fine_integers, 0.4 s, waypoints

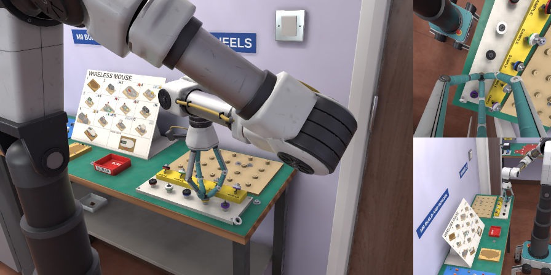R 340 -153 42, 0 0 -100, 100 -9 0, 11, tips 0 -12 198, 10 5 199, -11 6 198. Camera -268 -622 545, 73 55 -40, 58 -81 -5
33962,-15282,4227,-23152,-21212,-4,1086,0,-1197,19819,969,547,19870,-1109,552,19791

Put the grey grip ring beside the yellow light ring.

33987,-15329,4204,-23157,-21208,-7,2483,0,-1853,19972,1569,902,19969,-1596,965,19946
